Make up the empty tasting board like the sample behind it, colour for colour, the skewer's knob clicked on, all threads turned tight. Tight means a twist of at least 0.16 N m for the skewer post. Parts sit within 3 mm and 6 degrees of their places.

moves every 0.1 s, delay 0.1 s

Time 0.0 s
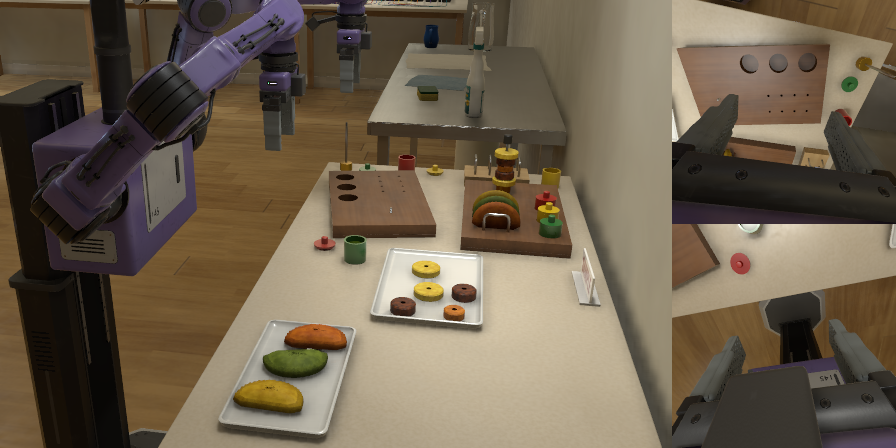C523 R478601588500600500482500402094e444564514 L512596682500600500518500598094e438545643

hold
R500498500 L500498500
R500494500e500494500 L500494500e500494500
R500487500e500487500 L500487500e500487500
R500479500e500479500 L500479500e500479500
R499472500e499474501 L499472500e500474501
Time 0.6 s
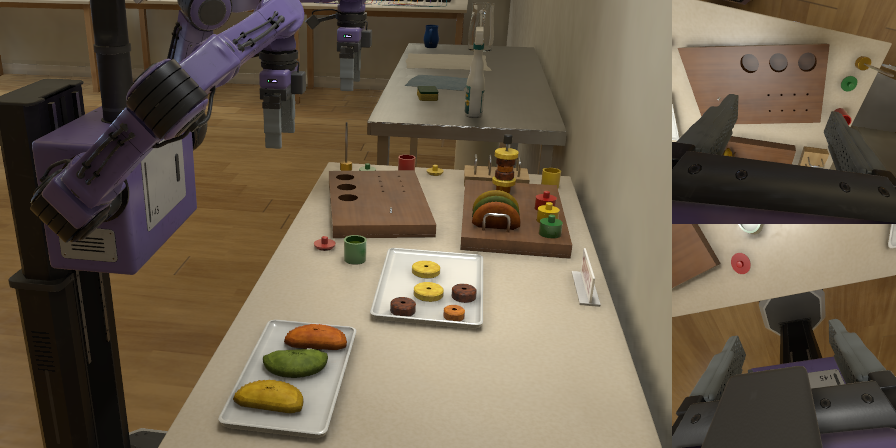C523 R478599588500600500482500402094e444563514 L512594682500600500518500598094e438544644

R499467500e498470502 L499467500e499472502
R499468500e499470501 L500468500e500472501
R500470500e499471500 L500470500e500472500
R500472500e500472500 L500472500e500472500
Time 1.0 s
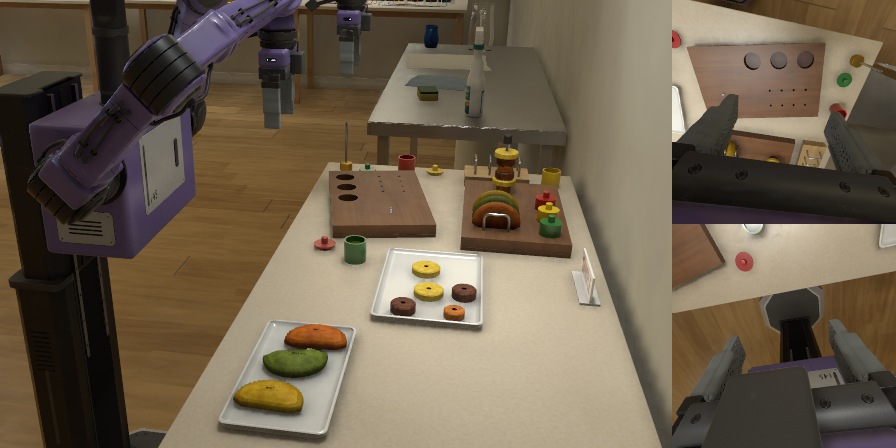C523 R478589589500600500483500402094e444554514 L512584682500600500518500598094e438535644

R501472500e500472500 L500472500e500472500
R500472500e500472500 L500472500e500472500
R500472500e500472500 L500472500e500472500
R499472500e500472500 L500472500e500472500
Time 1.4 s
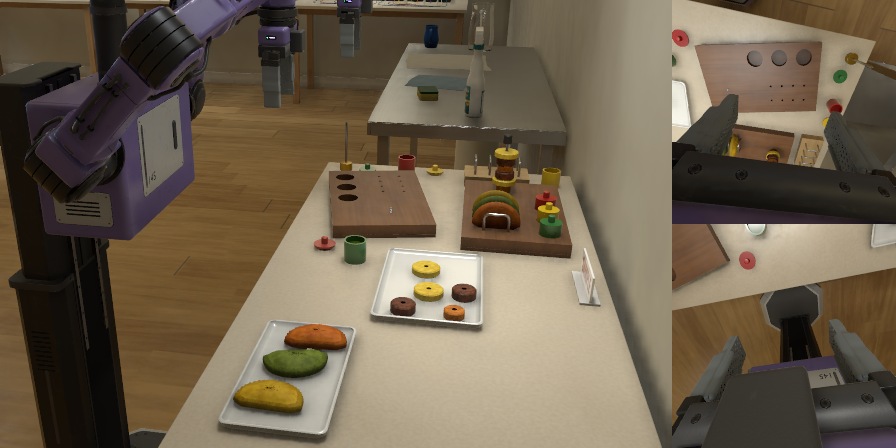C523 R478580589500600500482500402094e444544515 L512575682500600500518500598094e438526644

R500473500e500473500 L500473500e500472500
R500472500e500473500 L500472500e500472500
R500472500e500473500 L500472500e500472500
R500472500e500472500 L500472500e500472500
